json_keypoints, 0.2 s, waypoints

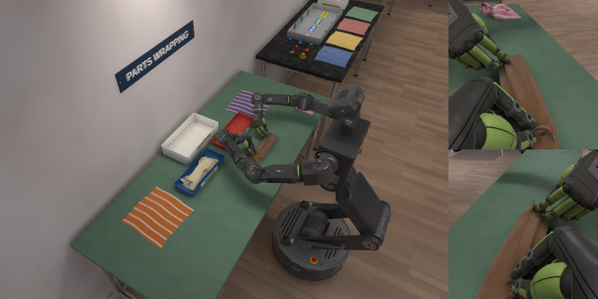R 456 -99 50, -63 1 -78, 1 100 1, 0, tips 14 40 125, 22 51 126, 4 52 126, -13 47 121, -27 49 110. L 456 69 49, -64 0 -77, 1 100 0, 0, tips 16 -37 125, 23 -51 126, 4 -51 127, -13 -47 122, -27 -49 109. Base. Camera -76 1225 1407, 37 -58 -73, -85 -52 -1
{"right": {"points": [531.1, -99.6, 143.8, 456.0, -108.6, 50.1, 456.1, -88.6, 50.2], "thumb": [14.2, 39.5, 125.3], "index": [21.8, 50.8, 125.8], "middle": [3.8, 51.7, 125.8], "ring": [-12.9, 46.7, 121.2], "little": [-27.2, 48.8, 109.5]}, "left": {"points": [532.5, 68.6, 141.4, 456.0, 78.8, 48.9, 455.8, 58.8, 49.0], "thumb": [15.7, -37.3, 125.5], "index": [23.1, -50.9, 125.9], "middle": [4.4, -51.4, 127.0], "ring": [-12.6, -46.9, 122.1], "little": [-27.5, -49.2, 108.7]}, "base": [0.0, 0.0, 0.000]}

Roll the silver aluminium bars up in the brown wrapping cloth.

{"right": {"points": [539.3, -99.1, 132.2, 460.9, -108.9, 41.3, 461.0, -88.9, 41.3], "thumb": [16.6, 60.9, 116.9], "index": [19.9, 39.5, 121.4], "middle": [4.6, 46.0, 123.0], "ring": [-12.9, 46.6, 121.1], "little": [-27.6, 49.1, 109.5]}, "left": {"points": [539.1, 68.7, 130.3, 460.1, 79.7, 40.1, 459.9, 59.7, 40.0], "thumb": [17.1, -59.2, 117.4], "index": [20.3, -38.8, 121.1], "middle": [4.8, -42.7, 122.6], "ring": [-12.6, -47.2, 122.0], "little": [-27.6, -49.6, 109.2]}}
